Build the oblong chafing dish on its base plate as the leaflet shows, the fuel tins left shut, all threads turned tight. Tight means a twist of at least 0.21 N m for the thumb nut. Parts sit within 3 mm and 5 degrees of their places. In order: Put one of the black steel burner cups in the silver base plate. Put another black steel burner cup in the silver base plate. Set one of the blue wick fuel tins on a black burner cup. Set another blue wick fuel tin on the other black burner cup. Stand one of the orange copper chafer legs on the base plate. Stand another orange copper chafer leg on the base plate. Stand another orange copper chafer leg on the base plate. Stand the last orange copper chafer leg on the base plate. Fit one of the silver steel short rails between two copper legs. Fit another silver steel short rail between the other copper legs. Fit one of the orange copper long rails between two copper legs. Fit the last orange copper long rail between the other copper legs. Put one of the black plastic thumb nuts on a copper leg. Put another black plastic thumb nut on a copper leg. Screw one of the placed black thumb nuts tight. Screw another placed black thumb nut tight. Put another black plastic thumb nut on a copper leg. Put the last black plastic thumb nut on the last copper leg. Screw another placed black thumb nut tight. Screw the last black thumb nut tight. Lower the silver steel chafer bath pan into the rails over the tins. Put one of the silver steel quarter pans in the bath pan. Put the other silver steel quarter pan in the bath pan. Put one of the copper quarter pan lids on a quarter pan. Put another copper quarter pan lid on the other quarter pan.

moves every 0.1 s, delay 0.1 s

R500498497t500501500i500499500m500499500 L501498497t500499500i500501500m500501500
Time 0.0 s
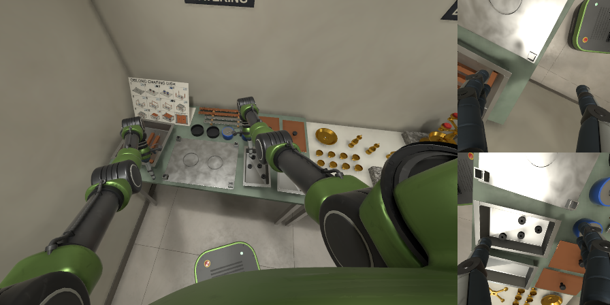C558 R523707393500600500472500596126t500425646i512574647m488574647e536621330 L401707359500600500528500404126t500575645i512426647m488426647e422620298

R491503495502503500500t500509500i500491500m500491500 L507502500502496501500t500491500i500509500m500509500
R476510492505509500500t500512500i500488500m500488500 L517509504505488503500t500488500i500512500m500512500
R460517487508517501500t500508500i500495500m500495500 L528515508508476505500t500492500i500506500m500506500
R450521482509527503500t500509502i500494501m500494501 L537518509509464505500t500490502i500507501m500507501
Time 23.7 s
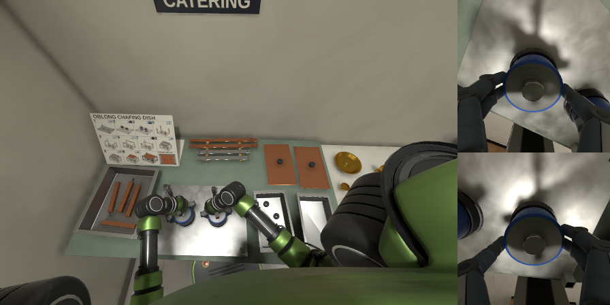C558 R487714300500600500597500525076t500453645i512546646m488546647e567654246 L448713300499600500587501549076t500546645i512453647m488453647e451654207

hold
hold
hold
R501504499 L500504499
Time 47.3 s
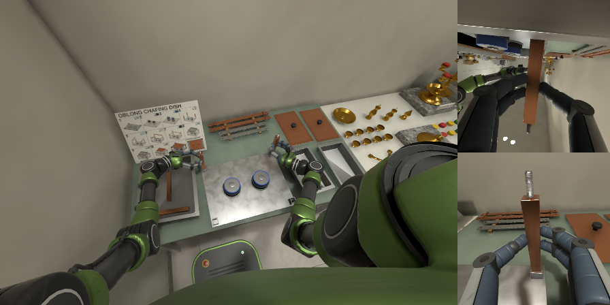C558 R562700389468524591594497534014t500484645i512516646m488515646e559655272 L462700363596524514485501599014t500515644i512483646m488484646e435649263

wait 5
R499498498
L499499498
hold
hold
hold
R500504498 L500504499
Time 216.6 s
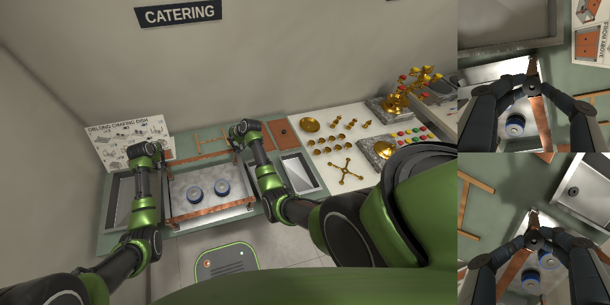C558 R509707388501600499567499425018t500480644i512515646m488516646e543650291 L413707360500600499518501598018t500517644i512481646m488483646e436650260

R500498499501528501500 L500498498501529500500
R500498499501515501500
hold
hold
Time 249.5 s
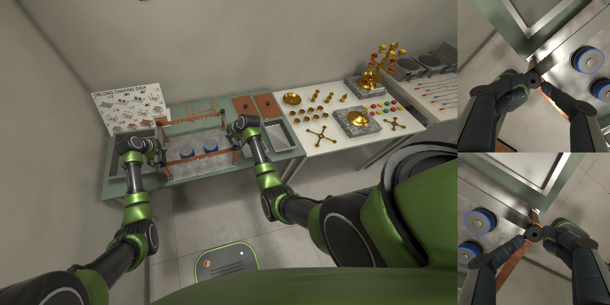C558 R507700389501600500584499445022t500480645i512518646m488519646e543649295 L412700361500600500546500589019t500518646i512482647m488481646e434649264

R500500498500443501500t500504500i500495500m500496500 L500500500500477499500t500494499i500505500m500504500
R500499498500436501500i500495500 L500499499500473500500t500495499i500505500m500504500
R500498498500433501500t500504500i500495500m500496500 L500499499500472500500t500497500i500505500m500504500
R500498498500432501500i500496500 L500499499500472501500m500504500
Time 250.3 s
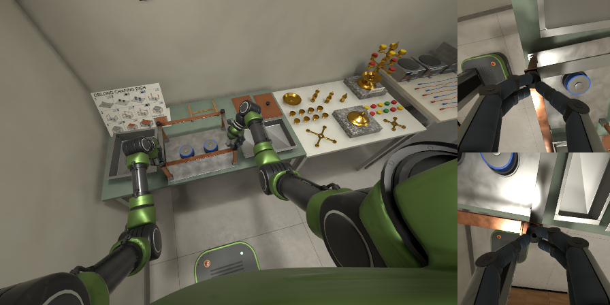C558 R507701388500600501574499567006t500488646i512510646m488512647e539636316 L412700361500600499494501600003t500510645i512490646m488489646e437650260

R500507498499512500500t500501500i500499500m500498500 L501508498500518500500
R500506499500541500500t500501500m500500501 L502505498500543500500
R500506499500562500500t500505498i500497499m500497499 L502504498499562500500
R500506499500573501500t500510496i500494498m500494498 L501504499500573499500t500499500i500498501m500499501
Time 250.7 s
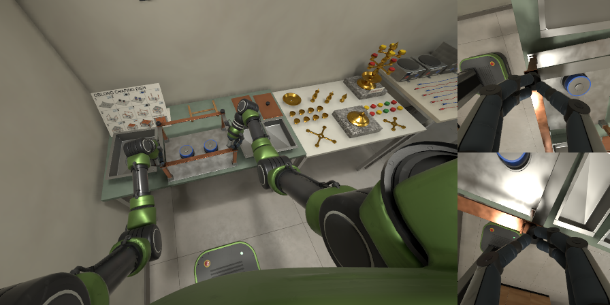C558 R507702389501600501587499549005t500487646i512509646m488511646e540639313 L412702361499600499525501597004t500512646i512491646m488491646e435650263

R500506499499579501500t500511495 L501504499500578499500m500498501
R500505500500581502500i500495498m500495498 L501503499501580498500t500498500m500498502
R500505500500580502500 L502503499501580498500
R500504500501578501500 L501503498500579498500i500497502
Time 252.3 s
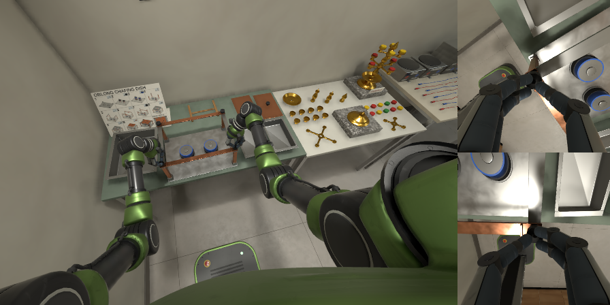C558 R507701388500600501581499559004t500489645i512510646m488510646e540637314 L412700360500600497514503599004t500511645i512490647m488490647e436650261

R500507497499492500500 L501507500502492500500
R500506498500527500500 L502506498500526500500
R500506499500553500500 L502504498500552500500
R500506500500569500500t500499501 L502504499500568500500t500499500
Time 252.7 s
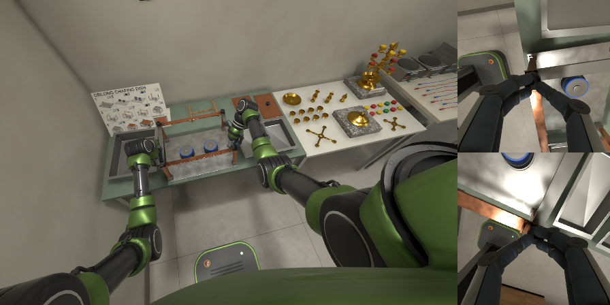C558 R507702389500600501582500557003t500490645i512509646m488510646e540638314 L412702361499600499516501599004t500512646i512490646m488492646e436650262

R500506500499576500500 L501504499500576499500
R500506500499580501500 L501503500500580498500t500498500m500497501
R500506500500581501500m500500501 L501503499500581498500
R501506500501580501500 L501503499500580498500t500498500
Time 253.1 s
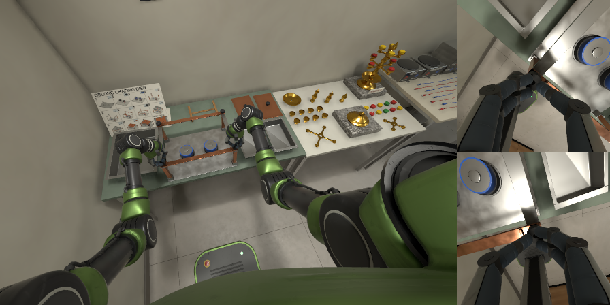C558 R507702390501600500597499476003t500490645i512510646m488510646e542646302 L412702361498600499584503554004t500512646i512490646m488491646e429645272

R500505500501571501500t500498502 L502503498500572497500m500497501
R500505500502549501500 L502503498500550497500i500500501
Lt500498500m500497502
L502503499m500497502
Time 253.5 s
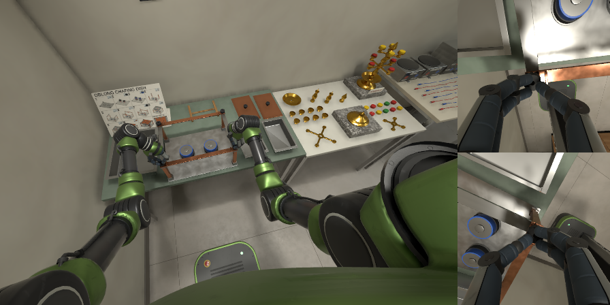C558 R507702390500600500567500426003t500490645i512510646m488510647e542650294 L412702361499600500600501497004t500511646i512490646m488491646e426638282

Lt500498499
R500506498500502500500t500497501 Li500500501m500496502
hold
hold
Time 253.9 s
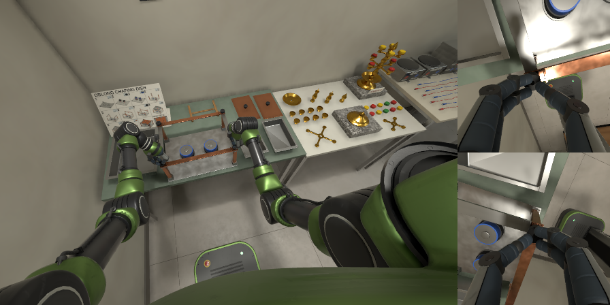C558 R507702390500600501563501422003t500489645i512510646m488509647e542650293 L412702361499600500600501492004t500511646i512490647m488491647e426638282

Li500500501
R500500500500500500500 L500500500500500500500
Rm500501500 Lm500496502
hold
Lm500496501
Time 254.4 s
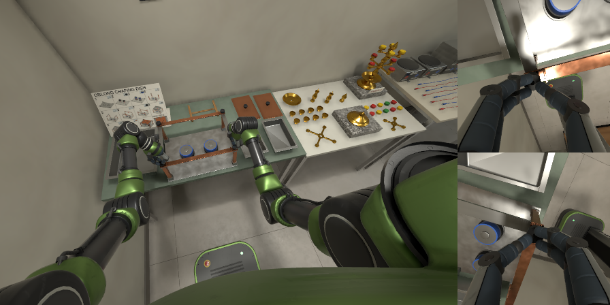C558 R507701390501600501564500423003t500489645i512510646m488510646e542650293 L412701361498600500600502492004t500511646i512490647m488490647e426638281

Rt500497501
R500498499 L500498499
R500493499 L500493499
R500491499 L500491499
R500492499t500501500 Lt500501500i500500499m500502499
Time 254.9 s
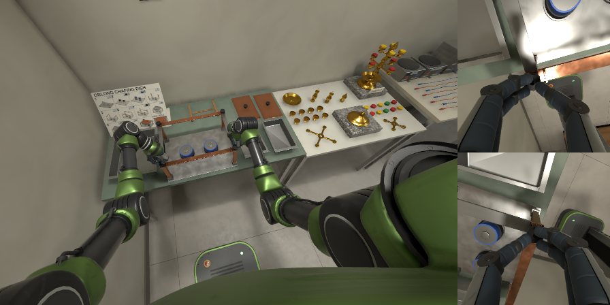C558 R507700389501600501563500423006t500487646i512510646m488510647e543650292 L412700360499600500600501492004t500510645i512490647m488487648e426638280

Rt500502499 Lm500503499
hold
hold
hold
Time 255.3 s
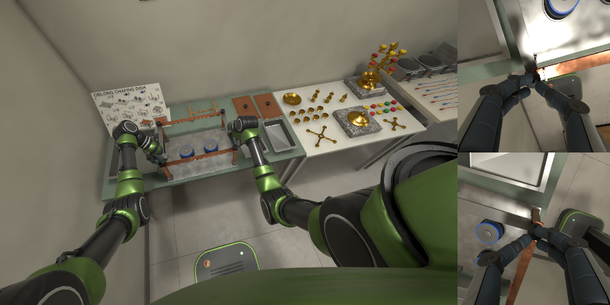C558 R507699389500600501563500422004t500489645i512510646m488510647e543650292 L412699360499600500600501492004t500511645i512490646m488489647e426638280

hold
hold
L501499499
L501499499
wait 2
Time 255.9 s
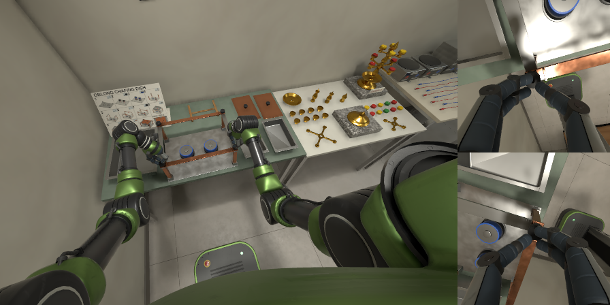C558 R507699389500600501563500422004t500489645i512510646m488510647e543650292 L412699360499600500600501492004t500511645i512490646m488489647e426638280

R501502499 L501502499500500499500
R500505498500496500500 L501504499500496499500
R500505498499476500500 L501504499500475499500
R500503497499452500500 L500502500500452500500
R500500497500434500500 L500500500500434500500
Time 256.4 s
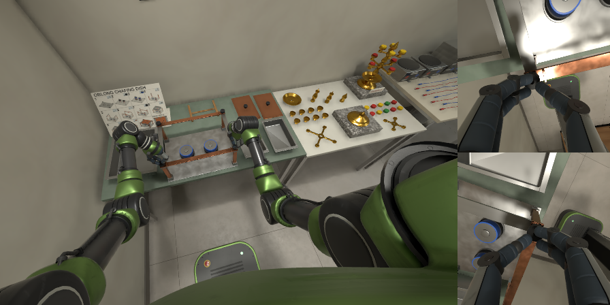C558 R507701389501600500578499438004t500489645i512510646m488510647e543649294 L412701360499600500599501514004t500511645i512490646m488489647e427640277

R499499498500425501500 L501499500501426500500
R499498499500422502500 L501499500501423499500
R499498499500421502500 L501499500501422499500
R500498499500422502500 L500499500501422499500
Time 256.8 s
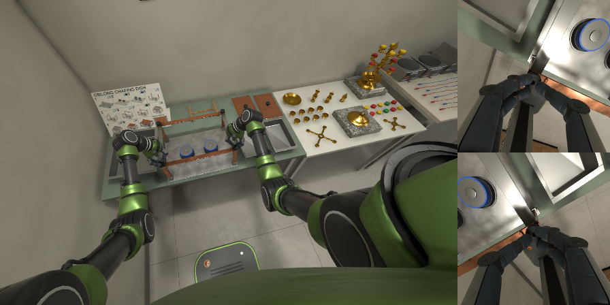C558 R507701389501600501598499517004t500489645i512510646m488510647e542643306 L412701361500600498556502583004t500511645i512490646m488489647e432648266

R500499498499426502500 L500499500502426500500
R499502497499445501500 L500502501502446500500
R499506497499471501500 L501507501502471500500
R499507498499507500500 L501507500502507500500
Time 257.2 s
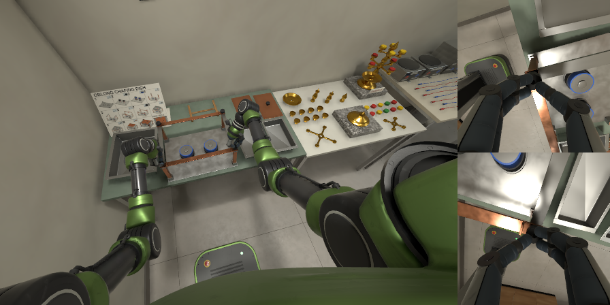C558 R507701388500600501569500572004t500489645i512510646m488510646e539635317 L412701361501600499496501600004t500511645i512490646m488489647e437650260

R500507499500538500500 L502506498501538500500
R500507500500560500500t500499501 L502506498500560500500
R500506500500572500500 L502505499500572500500m500499501
R500506500499578501500 L502505500501578500500i500499501
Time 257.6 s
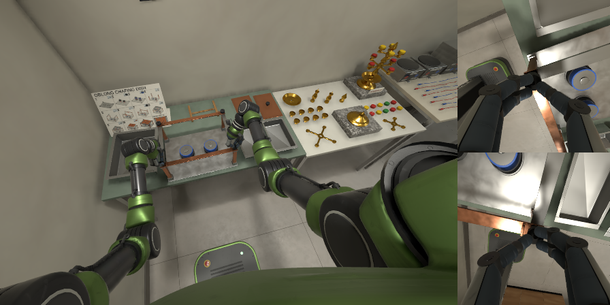C558 R506702390500600501591499542003t500490645i512510646m488510646e541641311 L412702362500600499533501594004t500512646i512491646m488492646e433649265

R500506500500581501500m500500501 L502505500501581499500t500498500
R501506500500581501500 L502504499501581498500t500498499m500499501
R501506500501579501500t500498502 L502504498500579498500t500495498i500502500m500502500
R500503500501563502500 L502501498500563497500t500493497i500504499m500503499
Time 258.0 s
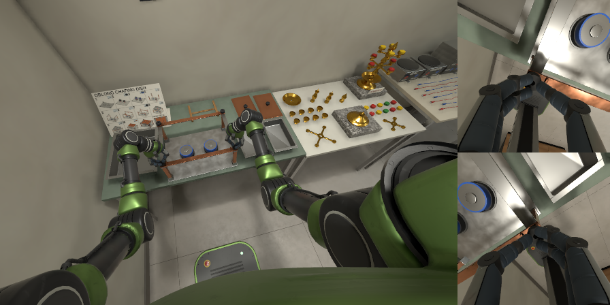C558 R507702390501600499585498447003t500490645i512510646m488510647e542648298 L412702361498600500597502525004t500512645i512491646m488492646e427642277

R499498500502539501500 L502496499500540497500
R499496499501505501500 L502494500500505498500m500503499
R499497498501470500500t500497501 L501494500500471499500
R500497497501445500500 L500494500500445500500t500501501i500497502m500496502
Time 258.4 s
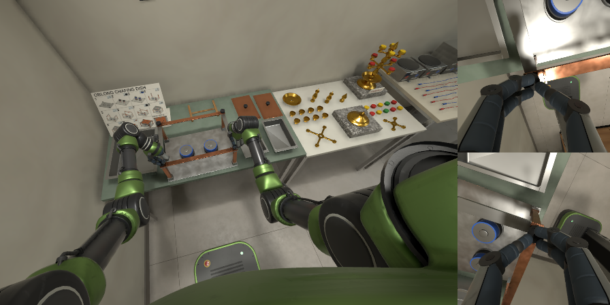C558 R507701389501600499573499432004t500489646i512510646m488510647e543649293 L412701360499600500600501506000t500507643i512494645m488495645e427640278

R499497496501430501500t500499500 L501496498500430499500i500496502
R500497497501424502500t500501499 L501497499500424499500
R499497498500421502500 L501499499501422499500
R500498500500421502500 L501499501501422499500
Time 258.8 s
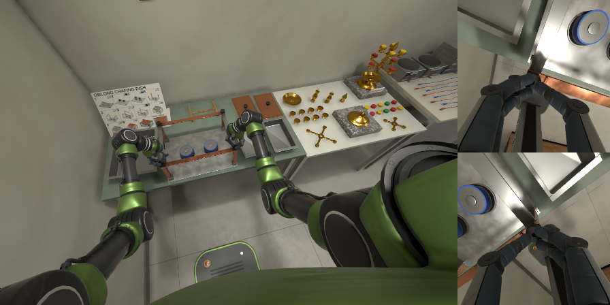C558 R507701388501600501600499506004t500488646i512510646m488510647e543644304 L412701361499600498565502576003t500511645i512491647m488491647e432647267

R499498500500422501500 L500499501502422500500
R499500498499434501500 L500501502502434500500
R499504497499457501500 L500505501503457500500
R500507497499489501500 L501508500502489500500
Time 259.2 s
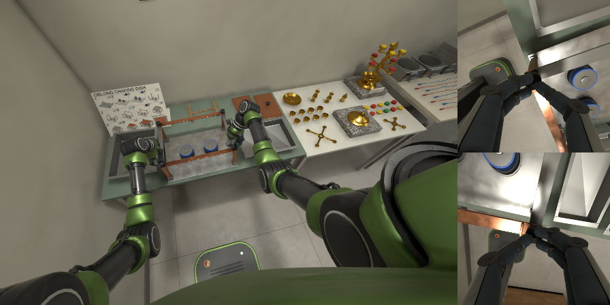C558 R507701388500600501572499569004t500489645i512510646m488510647e539636316 L412701360500600499500501600003t500511646i512490647m488490647e437650260

R500507498500523500500 L502506498501523500500
R500507499500550500500m500501500 L502506498500550500500
R500506500500567500500 L502505499500567500500
R500506501499576501500 L502505500500576499500m500497501
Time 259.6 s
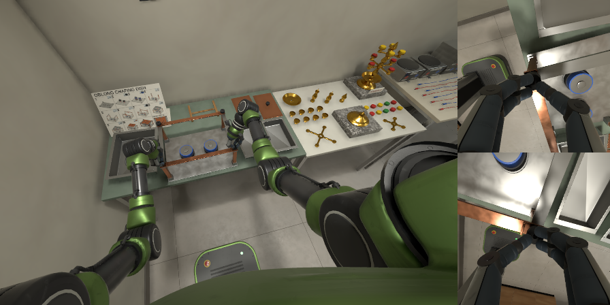C558 R506702390501600501591499542003t500489645i512510646m488510646e540640313 L412702362499600499533501594003t500512646i512491646m488492646e434649264

R500506501500580501500 L502505500500580499500i500498501
R500506500500581501500t500499501 L502504499501581498500m500496501
R500506500501580501500 L501504499501580498500i500498501
R500506500501573502500 L501504499500573497500t500499500m500496502
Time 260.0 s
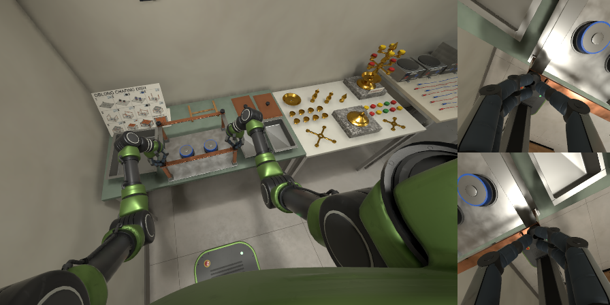C558 R507702390502600500590498457003t500490645i512510646m488510646e542647300 L412702361498600500593502536003t500511645i512491646m488492646e428643275

R499505500502552502500 L502504499500552497500m500496502
Rt500498502 Li500498502
Ri500501501 L502504500500513498500i500498502m500495503
Rm500500501
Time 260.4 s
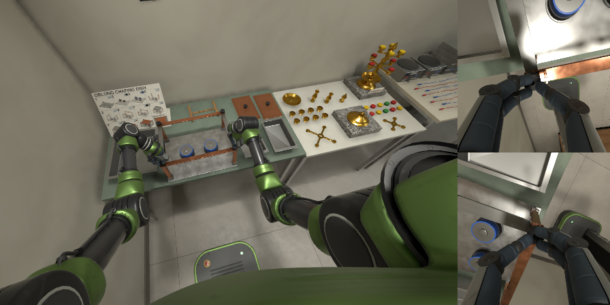C558 R507702391500600501564500423003t500490645i512510646m488510646e542650294 L412702361499600500600501494003t500511646i512491646m488491646e426638282

hold
Rt500497502 Lt500499499i500497502
R500506499 Lm500494502
R500503499t500497501 L501501500
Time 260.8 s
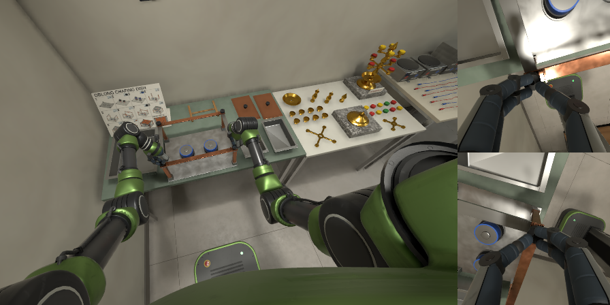C558 R507702391500600501563501422003t500490646i512510647m488510647e542650294 L412702361499600500600501491003t500511645i512491646m488491646e426638283

R500499498t500496501m500499500 L501497500m500494503
R500497498499487500500 L501495501500486499500i500497502m500494503
R499497498499464500500t500496501 L501496501500463499500
R499497497500442500500 L501497500500442499500t500500501i500500499m500497501
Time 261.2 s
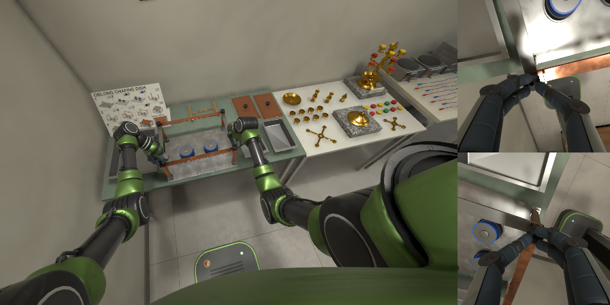C558 R507701389501600499578499438006t500487646i512510647m488509647e543649293 L412701360499600500599501513006t500510645i512488648m488487649e427639278

R499497497501429501500t500499500 L501497499500429499500i500502499m500498500
R500497497501423502500t500502499m500501500 L501498498500424499500m500500499
R499497498501421502500 L501498499501422499500m500503498
R500498499500422502500i500499499 L501499500501422500500m500504499
